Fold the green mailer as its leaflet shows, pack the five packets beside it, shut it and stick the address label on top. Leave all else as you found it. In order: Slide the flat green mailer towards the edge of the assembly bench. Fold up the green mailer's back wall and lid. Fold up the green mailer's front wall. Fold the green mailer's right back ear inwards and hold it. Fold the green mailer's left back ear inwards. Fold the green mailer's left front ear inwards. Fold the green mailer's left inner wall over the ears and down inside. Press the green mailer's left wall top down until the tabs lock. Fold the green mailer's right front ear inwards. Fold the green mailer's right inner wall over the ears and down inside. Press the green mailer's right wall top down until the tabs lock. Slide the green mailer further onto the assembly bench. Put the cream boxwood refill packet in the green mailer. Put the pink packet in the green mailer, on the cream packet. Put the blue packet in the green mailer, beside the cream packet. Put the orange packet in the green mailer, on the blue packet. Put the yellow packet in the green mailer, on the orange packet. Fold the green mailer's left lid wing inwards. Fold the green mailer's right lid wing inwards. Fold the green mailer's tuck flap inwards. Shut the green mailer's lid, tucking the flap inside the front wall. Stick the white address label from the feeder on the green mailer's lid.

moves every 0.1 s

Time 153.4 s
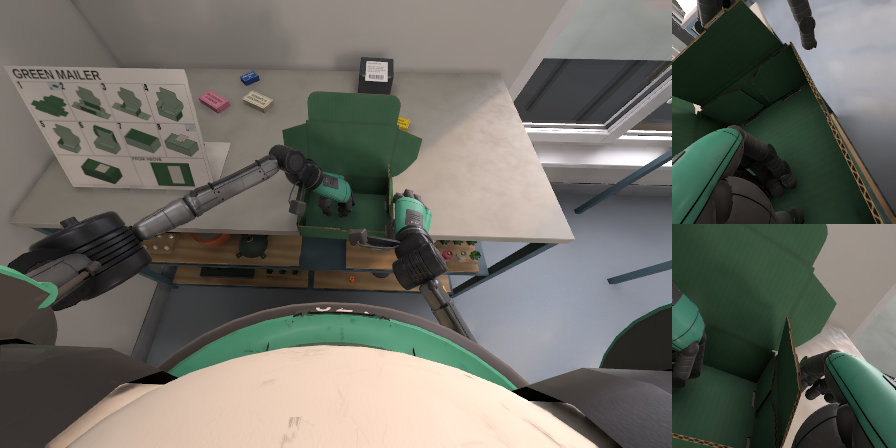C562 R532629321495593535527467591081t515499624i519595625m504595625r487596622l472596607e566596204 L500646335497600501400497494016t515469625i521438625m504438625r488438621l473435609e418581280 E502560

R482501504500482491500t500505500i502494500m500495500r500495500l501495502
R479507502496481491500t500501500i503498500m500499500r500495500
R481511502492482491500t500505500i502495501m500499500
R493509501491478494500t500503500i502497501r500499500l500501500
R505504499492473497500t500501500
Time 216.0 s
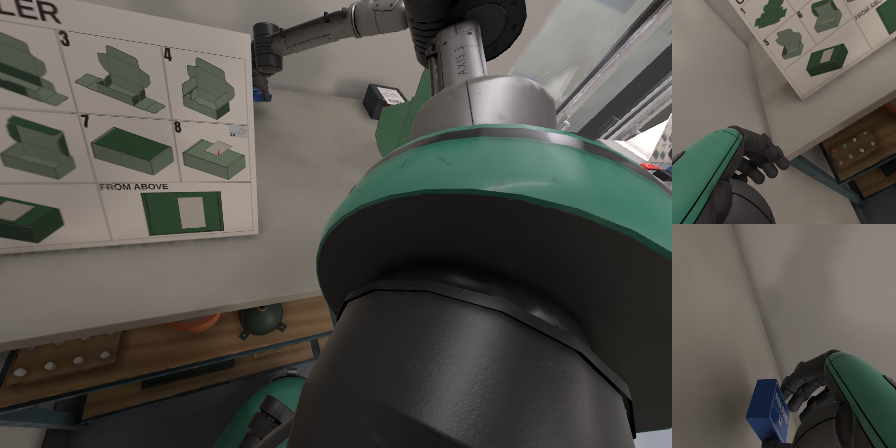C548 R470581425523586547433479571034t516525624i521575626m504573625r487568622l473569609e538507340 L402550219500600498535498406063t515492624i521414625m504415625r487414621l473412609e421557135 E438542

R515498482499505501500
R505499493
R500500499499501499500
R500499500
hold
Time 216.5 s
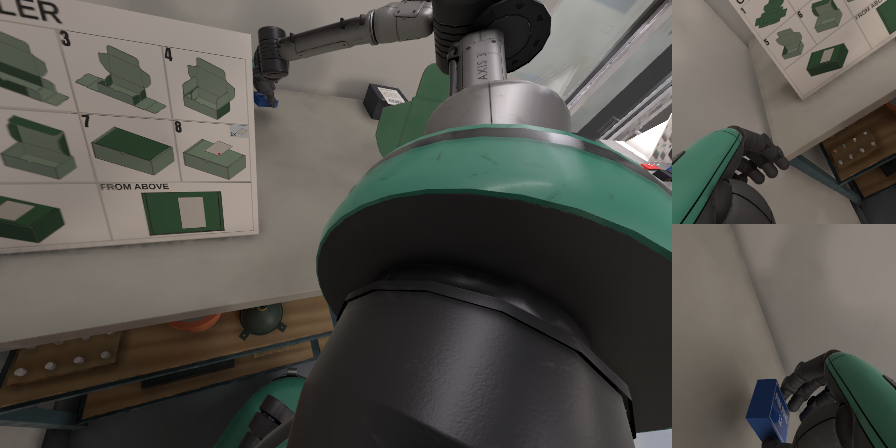C548 R474580420524586545437479575034t516525624i521575626m504573625r487568622l473569609e544507339 L402550219500600498535498406063t515492624i521414625m504415625r487414621l473412609e421557135 E438542

hold
hold
R499500500e506509502
Re513522505
Re518529505
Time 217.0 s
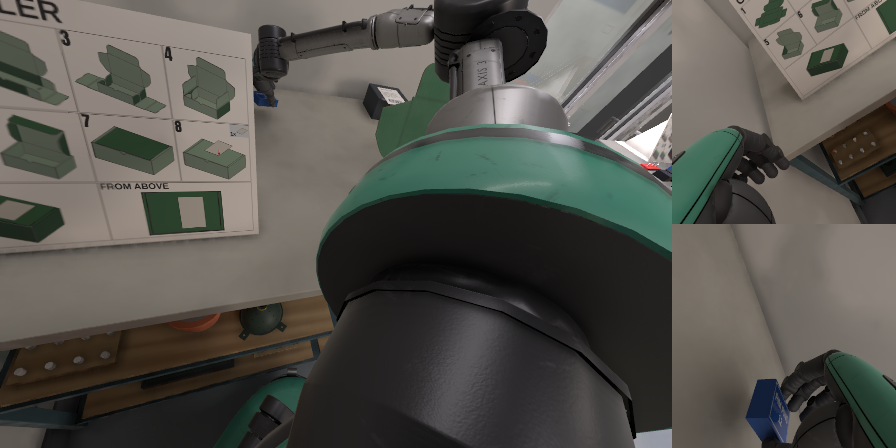C548 R474580420524586544437479575034t516525624i521575626m504573625r487568622l473569609e546511340 L402550219500600498535498406063t515492624i521414625m504415625r487414621l473412609e421557135 E438542

Re514529505
Re512526503
Re509521502
Re507519502
Re506516502
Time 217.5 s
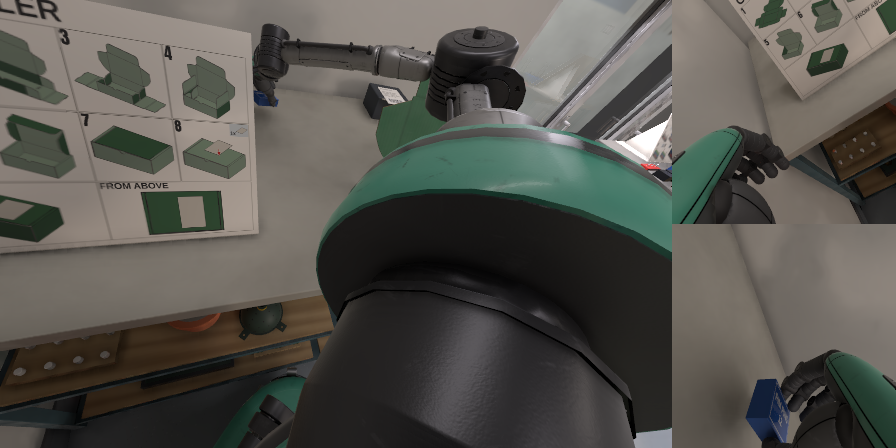C548 R474580420524586544437479575034t516525624i521575626m504573625r487568622l473569609e552523341 L402550219500600498535498406063t515492624i521414625m504415625r487414621l473412609e421557135 E438542

R501500500e504513501
R501499500e504511500
Re502507500 Le501499499
Rt500515496i500488498m501495499r500499500
hold
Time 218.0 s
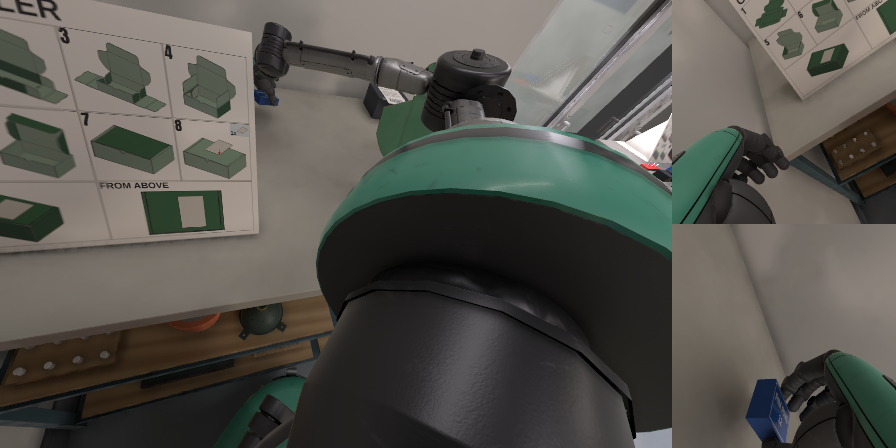C548 R474580420524586544437479575034t515525624i521575626m504573625r487568622l473569609e553528341 L402550219500600498535499406063t515492624i521414625m504415625r487414621l473412609e421557135 E438542

hold
hold
R510496485495505505500
R522492469490510509500
R532488456486513513500
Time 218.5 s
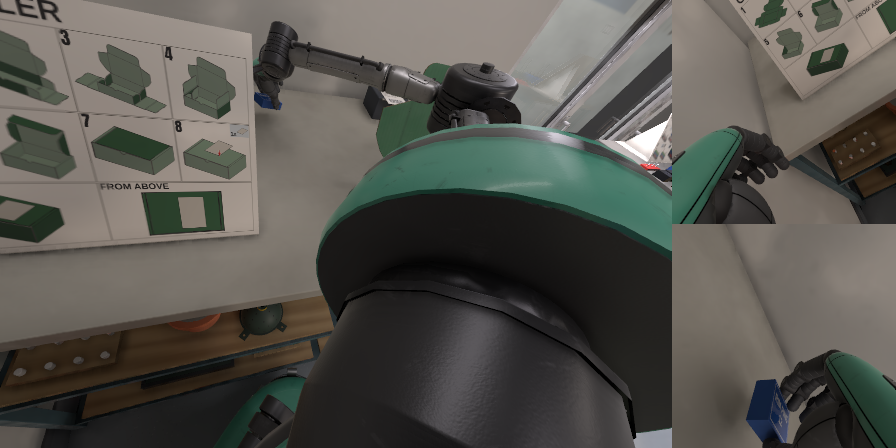C548 R479579413521590537443480580034t515525624i522575626m504574625r487567622l473569609e560532339 L402550219500600498535498406063t515492624i521414625m504415625r487414621l473412609e422557135 E438542

R536487450484515515500
R539486447484515514500e539542472
R540485448485513513500
R541484448486508510500
R540482448487502506500
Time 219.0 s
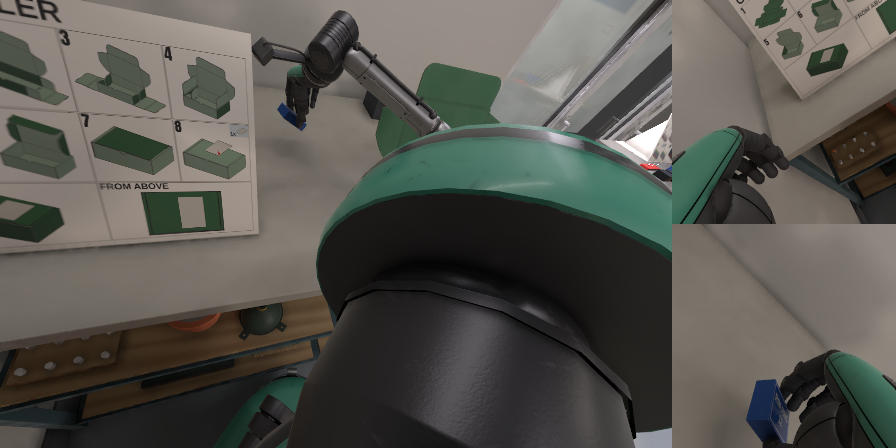C548 R497572386502599510466491594034t515525624i522575626m504574625r487567622l473569609e579554324 L402550219500600498535498406063t515492624i521414625m504415625r487414621l473412609e421557135 E438542

R537479448488491501500t502515496
R535477448488482496500e513517477
R537478449489477494500e510512480
R541481451490477494500e511510478
R549487457493481496500e510516471
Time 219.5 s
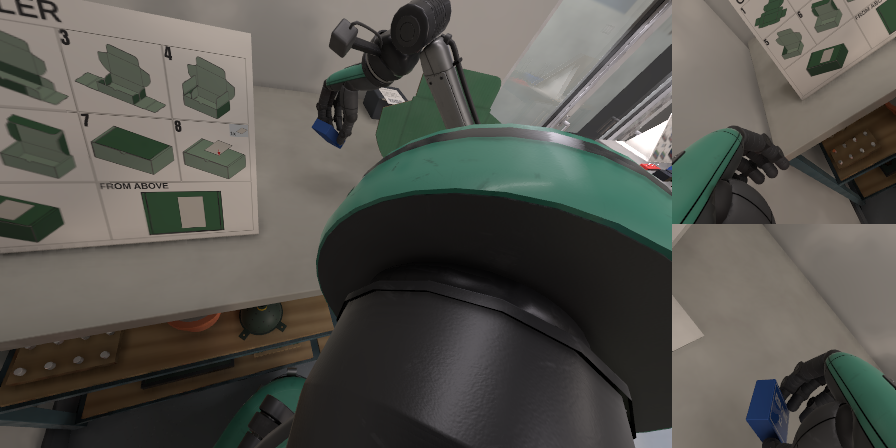C548 R517562359506600494441509580034t515525624i522575626m504573625r487567622l473569609e586565310 L402550219500600498535498406063t515492624i521414625m504415625r487414621l473412609e421557135 E438542

R556493465496486498500e509521464
R562498475499492498500
R565499485503497497500
R567501496507503496500
R567502505511508495500
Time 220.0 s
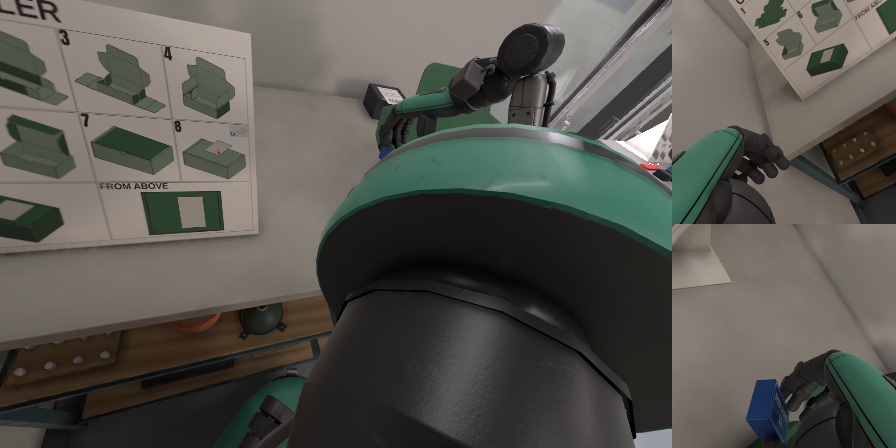C548 R549561348511599498433509574034t515525624i522575626m504573625r487567622l473569609e588576290 L402550219500600498535498406063t515492624i521414625m504415625r487414621l473412609e421557135 E438542

R566504511514511493500t503515496
R565506513516512490500
R565508514519513487500
R563510514521514485500
R557517512521514485500
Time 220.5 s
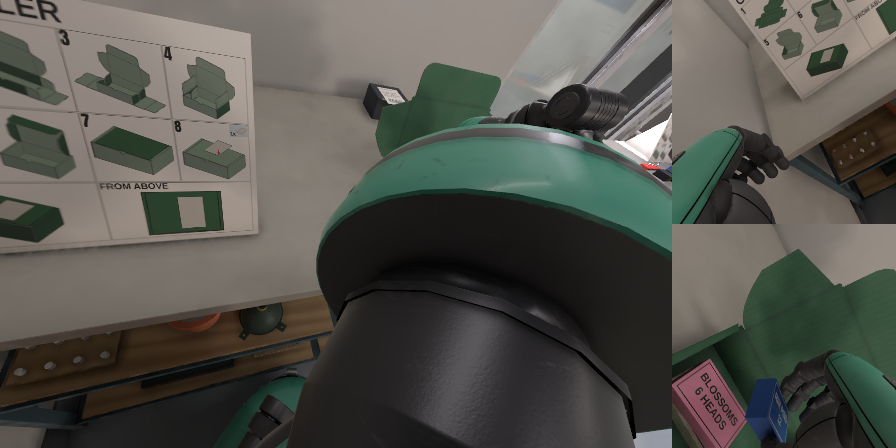C548 R583564355530593523452494587034t517525624i522575626m504573625r487567622l473569609e585584272 L402550219500600498535498406063t515492624i521414625m504415625r487414621l473412609e421557135 E438542

R548525511519512486500
R532535507512508491500
R516541504
R506541501e472515484
R501535500e468518495
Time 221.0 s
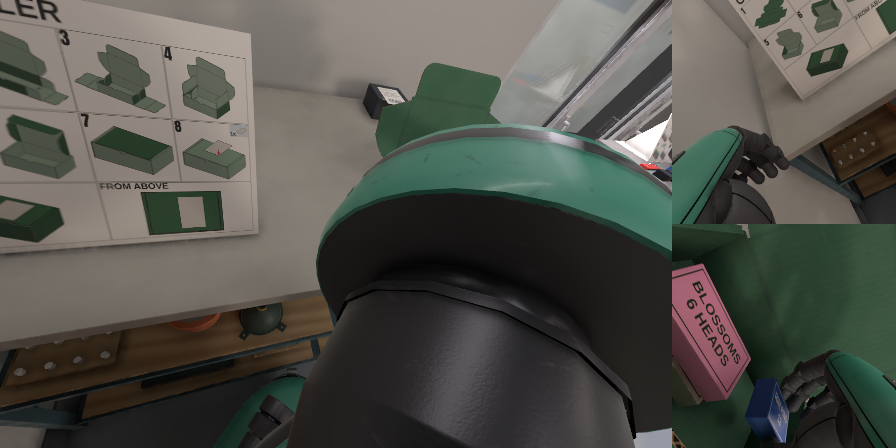C548 R598581359545583533461484591034t517525624i522575626m504573625r487567622l473569609e570594258 L402550219500600498535498406063t515492624i521414625m504415625r487414621l473412609e421557135 E438542

R500525500e472516501
R500516500t500511497i499491498m500497499e481511503
R500507500t500504500i500497500m500499500e491505502
R500502500t500499500i500501500m500501500
Rt500499500i500502500m500502500r500502500l500502500
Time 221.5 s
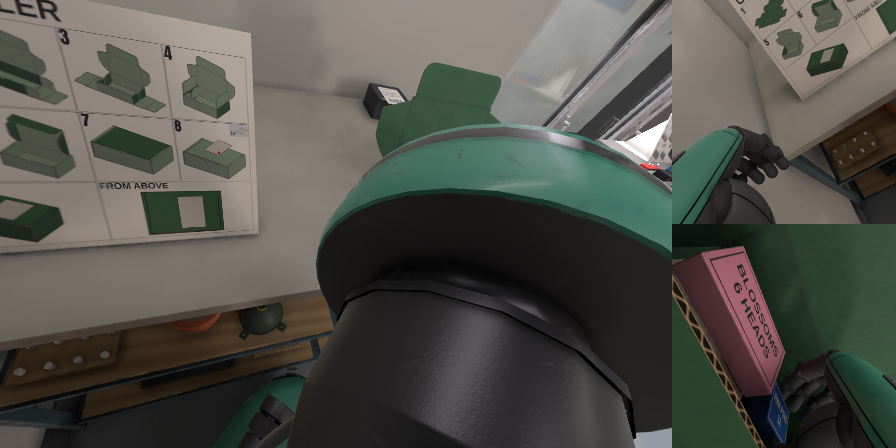C548 R598589359545583534461484591036t516524624i522576626m504573625r487567622l473569609e561599258 L402550219500600498535498406063t515492624i521414625m504415625r487414621l473412609e421557135 E438542

Rt500499500i500502500m500503500r500503500l500503500
Rt500498500i500502500m500503500r500504500l500504500
Rt500493500i500504500m500505500r500507500l500507500
Rt499493500i500502500m500503500r500510500l500508500
Ri499500500r500508500l500507500
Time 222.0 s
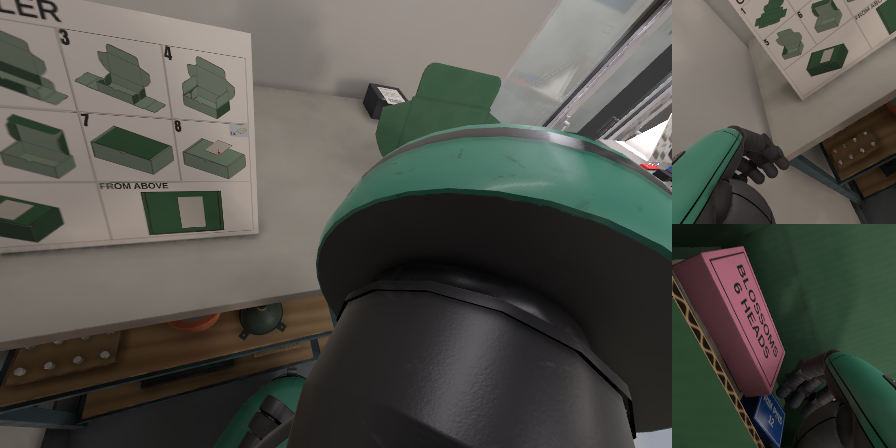C548 R598589359545583534461484591046t516518624i522580626m504579625r487575622l473577609e561599258 L402550219500600498535498406063t515492624i521414625m504415625r487414621l473412609e421557135 E438542

hold
R500498500
R500490500e499502510
R500483500e498504518
R500486500e499503515
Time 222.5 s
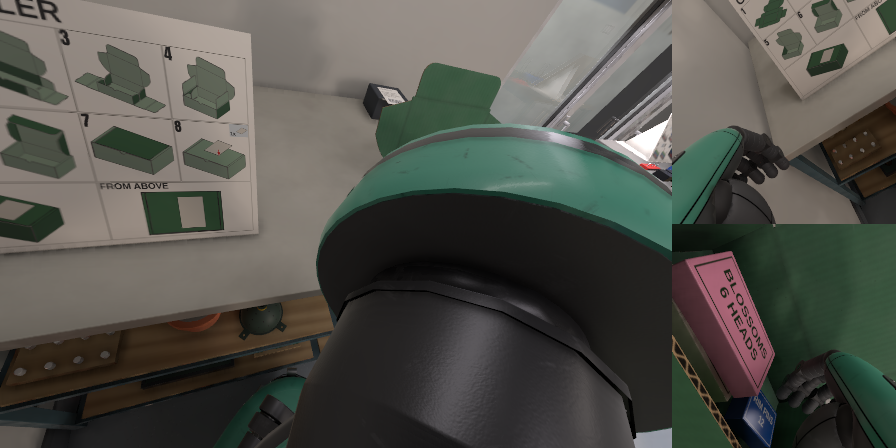C548 R598585359545583534461484591048t516516624i521579626m504579625r487579622l473581609e561599262 L402550219500600498535498406063t515492624i521414625m504415625r487414621l473412609e421557135 E438542

hold
hold
hold
R500487500
R499472500
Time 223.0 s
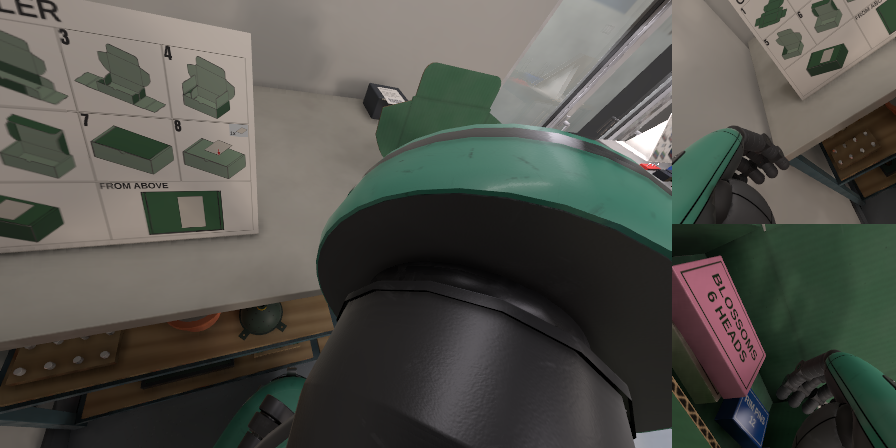C548 R598582358545583534461484591048t516516624i521579626m504579625r487579622l473581609e562599264 L402550219500600498535498406063t515492624i521414625m504415625r487414621l473412609e421557135 E438542

R498458499
R496453497499499501500t499498500i500502499m500502500r500502500l500502500
R494462494494496506500t499492500i500507499m500507500r500507500l500505501
R492475492488493512500i500507500l500504501e533474524
R490485491484491516500e535469514
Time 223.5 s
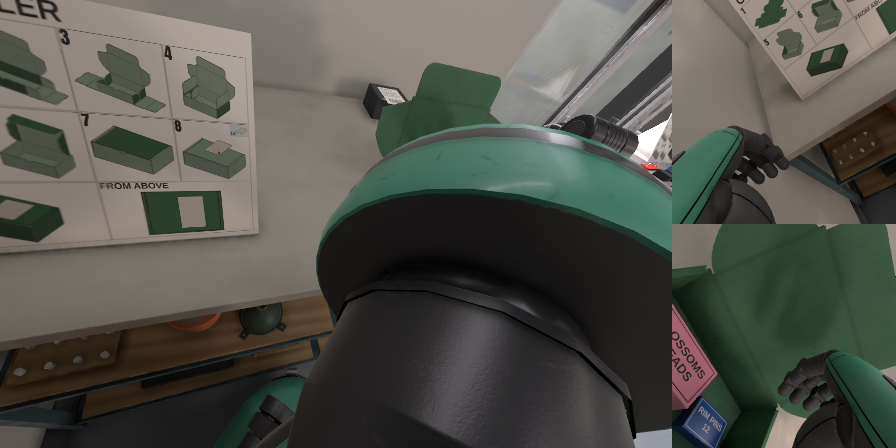C548 R595564356536589529457488590059t515510624i521584625m504584625r487585622l472586610e578590276 L402550219500600498535498406063t515492624i521414625m504415625r487414621l473412609e421557135 E438542

R488489489483490517500l500503499e535466504
R487491488482489517500l500503499e532467499
R487492488483490517500e527468497
R489493490486492514500e520474495
R492495493490495510500e514480493
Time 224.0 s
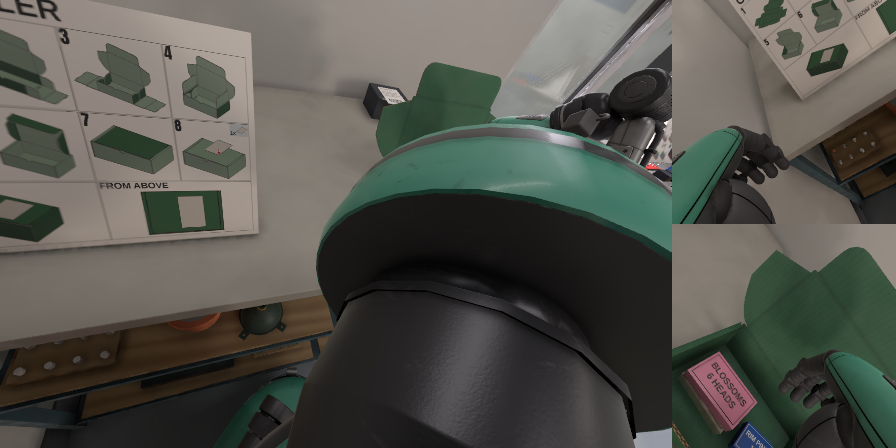C548 R587559349505600505443499582063t515508624i521586626m504585625r487586622l473588609e593573276 L402550219500600498535498406063t515492624i521414625m504415625r487414621l473412609e421557135 E438542

R496498497495497506500e507489496
R499500499
hold
hold
R500499500 L500499500
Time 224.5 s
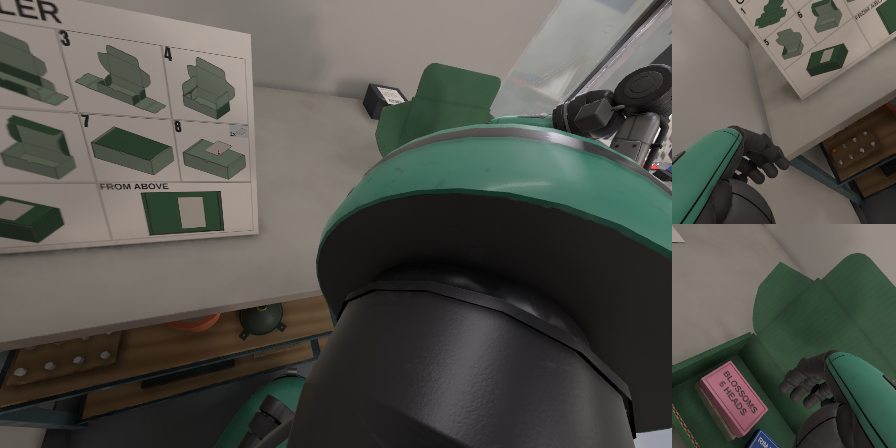C548 R586559348500600500441500581063t515508624i521586626m504585625r487586622l473588609e594571275 L402550219500600498535498406063t515492624i521414625m504415625r487414621l473412609e421557135 E438542

R501496500e502496499 L501494500e502494498
R501489500e504488497 L501487499501500501500e504484495
R502482499e506481496 L501479499e506475494
R502476499500500501500e507477497 L502475499e506472496
R501472499e508474499 L501470499e504469499
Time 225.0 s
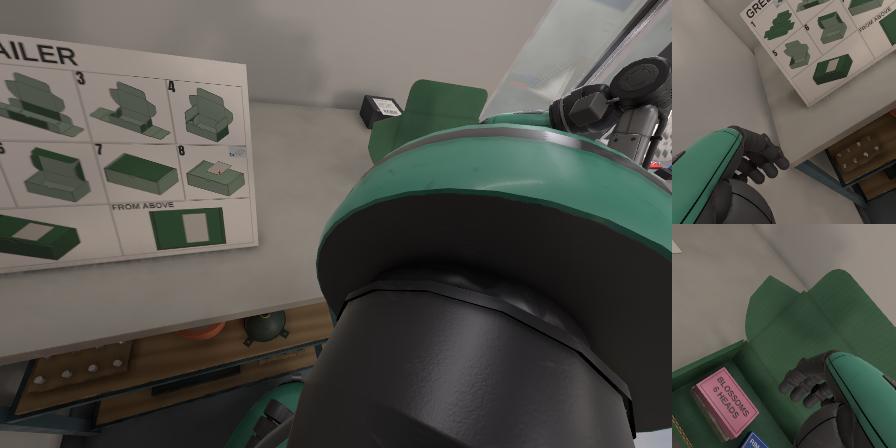C548 R582559351499600501441499581063t515508624i521586626m504585625r487586622l473588609e593573277 L399550221499600499536500407063t515492624i521414625m504415625r487414621l473412609e419557136 E438542

R500476500e506477499 L500476500e505473498
R499478500e505479499 L500479500e506475498
R499479500e505479499 L500480500e506476498
R500479500e505479499 L500479500e505476498
R500480500e504480499 L500481500e505478499
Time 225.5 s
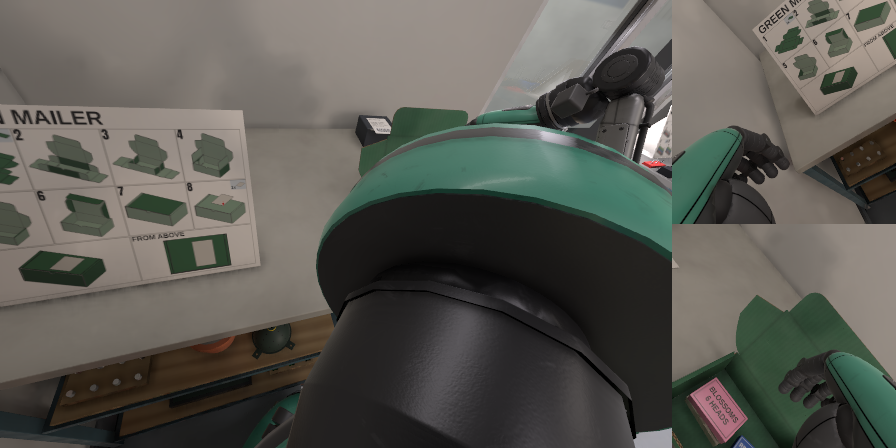C546 R576561354499600500440499580063t515508624i521586626m504585625r487586622l473588609e590574280 L393551223499600499536499407063t515492624i521414625m504415625r487414621l473412609e417557138 E438542

R500479501e504480499 L499480500e505477499
R500479501e504479499 L499480500e505477499
R500479500e504479500 L499481500e504477500
R499480500500500499500e504480500 L500481501e504478500
R499484500e502482499 L500485501500500499500e505479499
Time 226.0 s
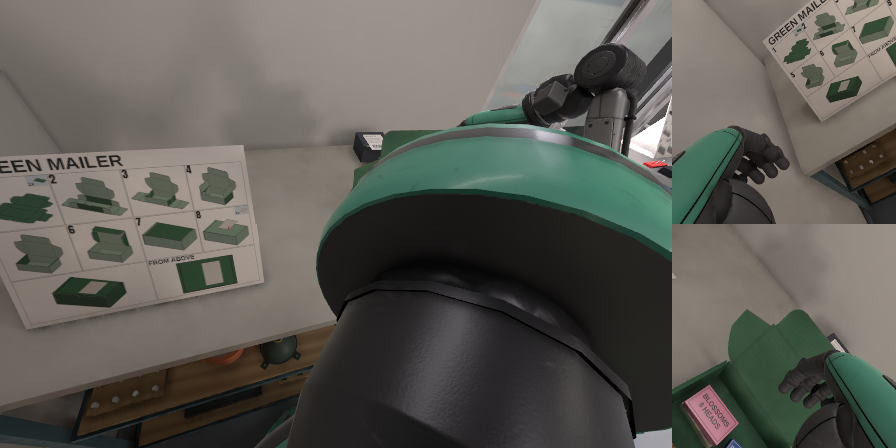C545 R570563357500600500440500580063t515508624i521586626m504585625r487586622l473588609e587576283 L388554226500600499536499407063t515492624i521414625m504415625r487414621l473412609e415558140 E438542

R499490501e501487498 L499492501e506484498
hold
hold
hold
hold
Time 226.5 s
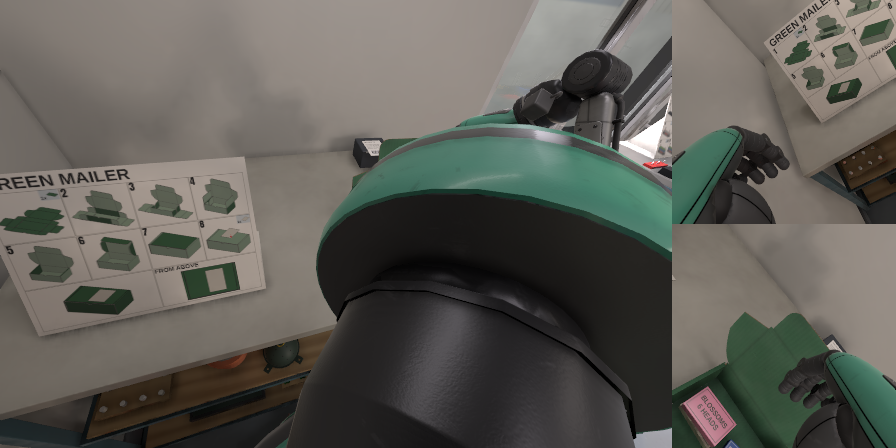C545 R569566358500600500440500580063t515508624i521586626m504585625r487586622l473588609e586577283 L386557226501600499536499407063t515492624i521414625m504415625r487414621l473412609e415558140 E438542

hold
E506501
E524502
E554504
E587507
E618510
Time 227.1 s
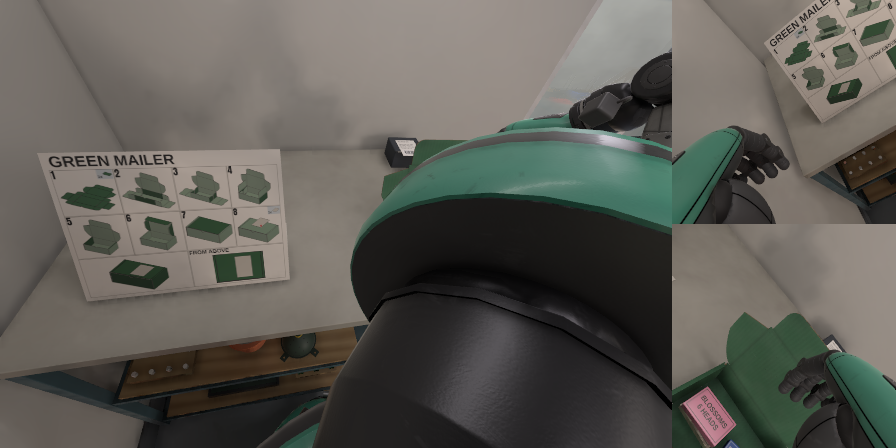C547 R590565344500600500455500589063t515508624i521586626m504585625r487586622l473588609e595576267 L388556246500600499520499402063t515492624i521414625m504415625r487414621l473412609e401557156 E448543

E641512
E654513
E655512
E646512
E626510
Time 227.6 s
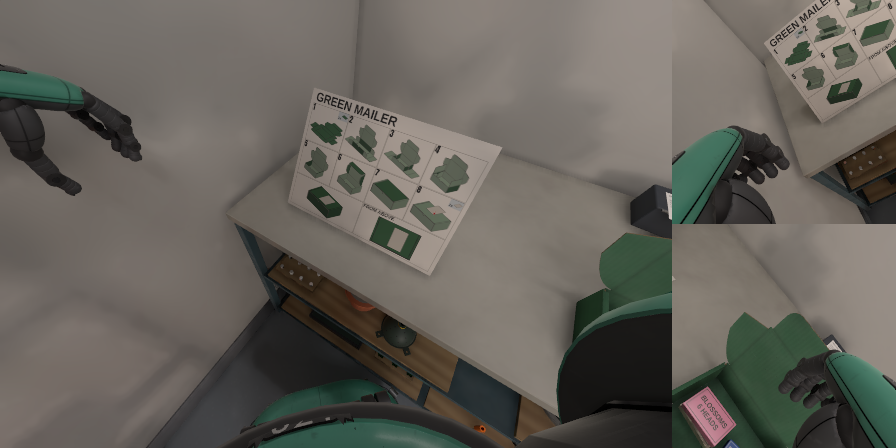C553 R646563249500600500530500596063t515508624i521586626m504585625r487586622l473588609e596574190 L433554319499600499446499416063t515492624i521414625m504415625r487414621l473412609e379555245 E492546

E597508
E561505
hold
hold
hold
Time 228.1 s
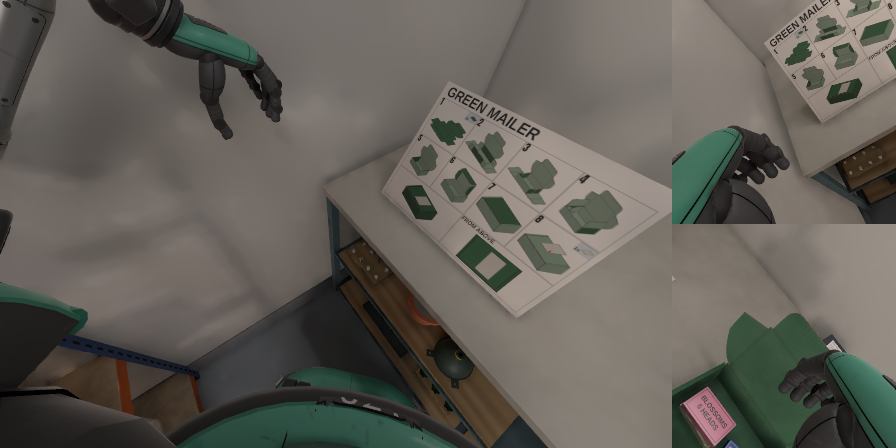C554 R645562198500600500560500580063t515508624i521586626m504585625r487586622l473588609e577573160 L467553336499600499421499439063t515492624i521414625m504415625r487414621l473412609e392554284 E512548

hold
hold
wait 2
B500500496
B500498486
L500500500 B500496473
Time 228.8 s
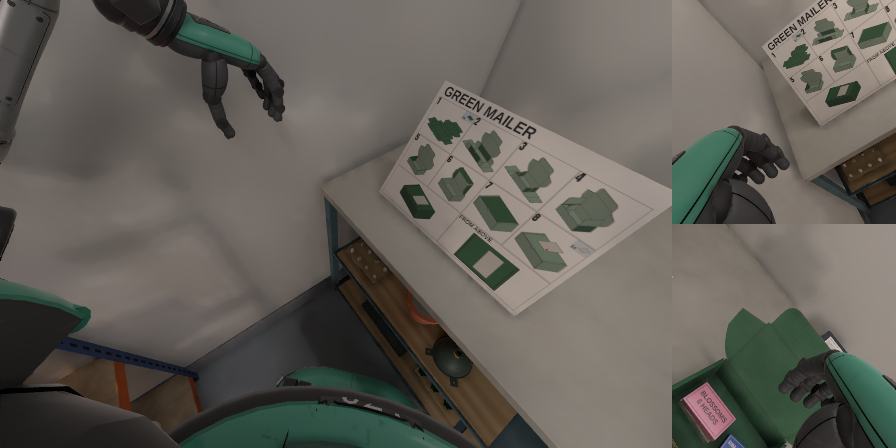C554 R645562198500600500560500580063t515508624i521586626m504585625r487586622l473588609e578573161 L468553336499600499421499439063t515492624i521414625m504415625r487414621l473412609e392554284 E512548

B499495462
B499494451
B498492442
B498491433
R500500500 B498490427
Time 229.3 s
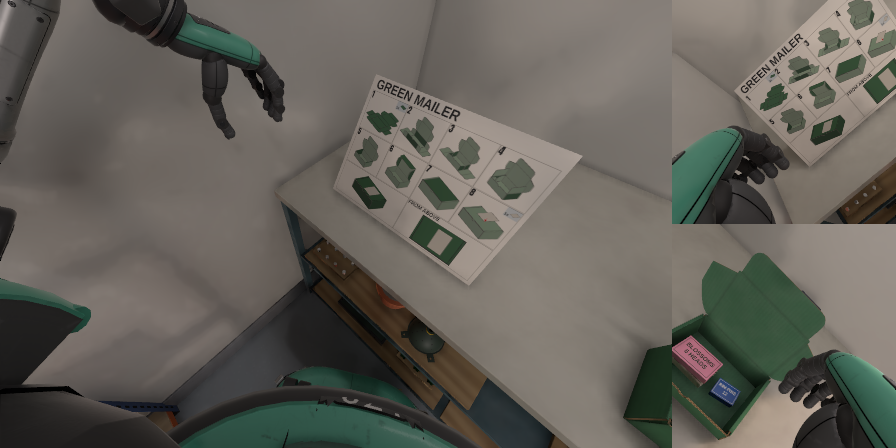C554 R645562198500600500560500580063t515508624i521586626m504585625r487586622l473588609e578573162 L468553336499600499421499439063t515492624i521414625m504415625r487414621l473412609e390554282 E512548

B498490422
B498489420
B498489419
B498489421
B498490424
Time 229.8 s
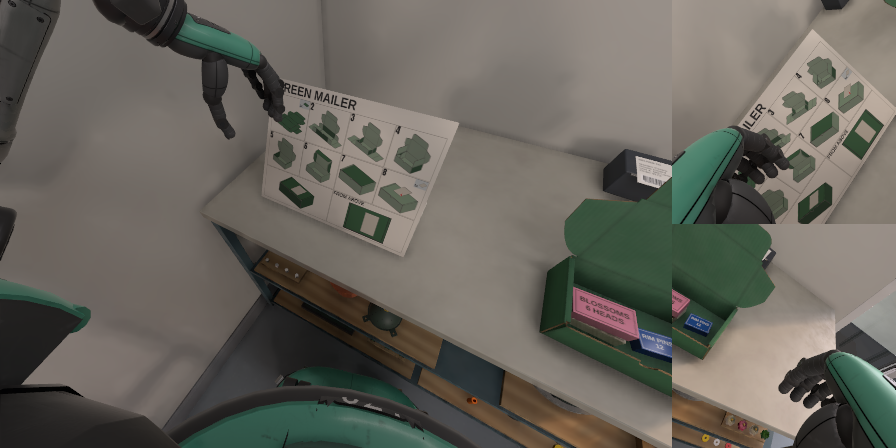C554 R645562198500600500560500580063t515508624i521586626m504585625r487586622l473588609e578573162 L468553336499600499421499439063t515492624i521414625m504415625r487414621l473412609e390554282 E512548

B498491429
B498492436
B498492445
B499494456
B499496467
